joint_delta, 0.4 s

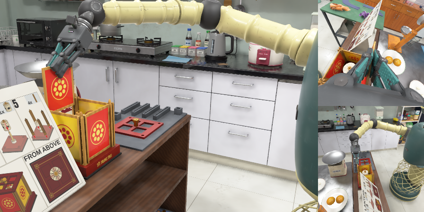R joints 105 16 82 77 136 47 -41, 844 238 278, 2 78 -63, 100 -3 0, 3. Torso joints 537. Base. Camera 209 948 468, 38 -87 -31, -91 -41 1

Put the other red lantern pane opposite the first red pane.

R465505483517485462483497 T501 B500500500
